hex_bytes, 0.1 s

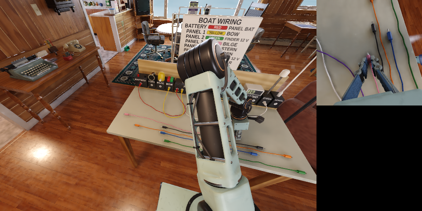R 464 612 352, 37 93 -8, -21 0 -98, 13. Base. Camera 637, 0 72 70, 100 0 0

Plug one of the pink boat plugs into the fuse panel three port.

8237A87548307FF78AF10800800800
